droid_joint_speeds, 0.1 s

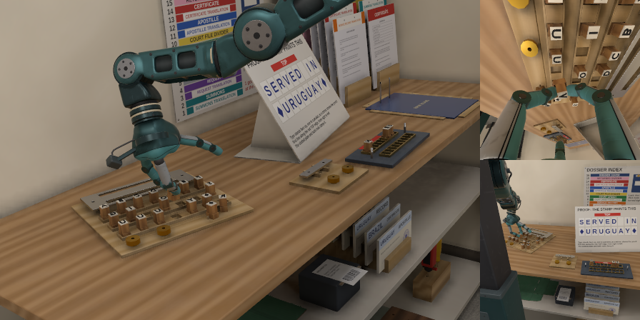R joints -21 54 30 21 -101 77, 553 173 84, 1 -33 -94, 63 -73 26, 80, tips 0 -13 151, 17 10 151, -98 57 135. Torso joints 702. Base. Camera -237 947 519, 59 -74 -34, -80 -60 -8

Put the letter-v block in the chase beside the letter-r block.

[0.00, 0.11, -0.33, -0.01, 0.21, -0.08, 0.56, 0.000, 0.000, 0.000, 0.000, 0.000, 0.000, 0.000, 0.000, 0.000, 0.063, 0.000, 0.000, 0.00]
